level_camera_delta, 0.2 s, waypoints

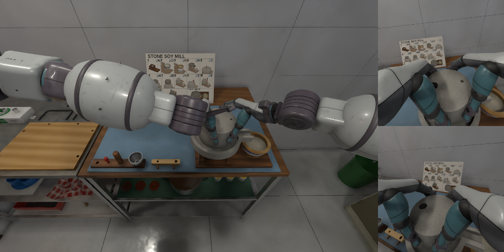R 138 437 427, -57 82 -3, -9 -3 100, 119, tips 12 -8 152, 26 139 147, 2 131 154. L 90 433 423, 42 90 13, 17 6 -98, 119, tips 14 11 151, 27 -140 147, 2 -129 155. Base. Head 0 46. Camera 636, 0 72 70, 100 0 0

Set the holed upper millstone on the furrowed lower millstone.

R499498499503498499491t499500500i500500501m500499500 L501501500501502502493t499500500i500500501m500501500 B500500500 E496498
